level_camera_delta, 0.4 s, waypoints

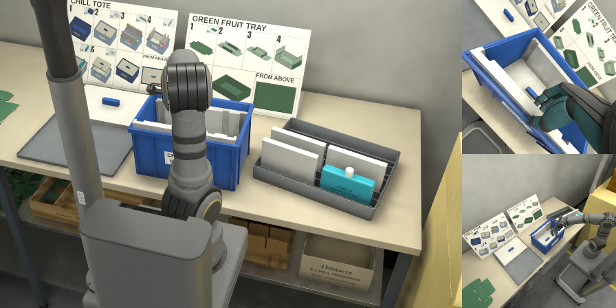R -109 847 1127, -7 93 -35, 20 36 91, 15, tips 14 26 105, 20 54 104, 4 54 103. Base. Camera 1885, 1 63 77, 100 -2 0

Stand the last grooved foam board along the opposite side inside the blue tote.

R500500499499500500528t495471500i500500499m500501500
